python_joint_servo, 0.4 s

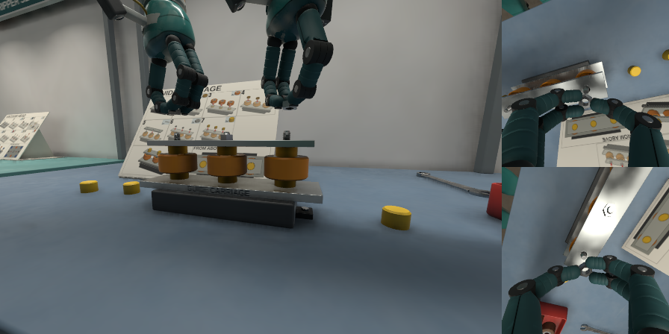R joints 128 37 -64 99 -77 100 -117, 425 44 141, 5 3 -100, 86 50 6, 8, tips 0 -15 129, 12 8 131, -12 12 131. L joints 130 86 -77 118 -63 93 133, 426 217 141, -2 -6 -100, 34 94 -6, 8, tips 0 15 129, 12 -12 131, -12 -9 132. Torso joints 368. Base. Camera 182 25 100, 95 27 -14, 27 -96 0
right.servo_j([2.241, 0.648, -1.117, 1.734, -1.346, 1.747, -2.047])
right.gripper.move(0.008)
right.move_thumb(0.000, -0.015, 0.129)
right.move_index(0.012, 0.008, 0.131)
right.move_middle(-0.012, 0.012, 0.131)
left.servo_j([2.267, 1.494, -1.347, 2.056, -1.107, 1.629, 2.318])
left.gripper.move(0.008)
left.move_thumb(0.000, 0.015, 0.129)
left.move_index(0.012, -0.012, 0.131)
left.move_middle(-0.012, -0.009, 0.132)
torso.move(0.368)
base.move(0.000, 0.000, 0.000)

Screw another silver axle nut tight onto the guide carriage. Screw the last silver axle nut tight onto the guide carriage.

right.servo_j([2.231, 0.649, -1.125, 1.764, -1.372, 1.727, -2.027])
right.gripper.move(0.000)
right.move_thumb(0.000, -0.013, 0.128)
right.move_index(0.012, 0.007, 0.131)
right.move_middle(-0.012, 0.008, 0.129)
left.servo_j([2.232, 1.507, -1.347, 2.039, -1.081, 1.595, 2.281])
left.gripper.move(0.000)
left.move_thumb(0.000, 0.013, 0.129)
left.move_index(0.012, -0.009, 0.129)
left.move_middle(-0.012, -0.006, 0.130)
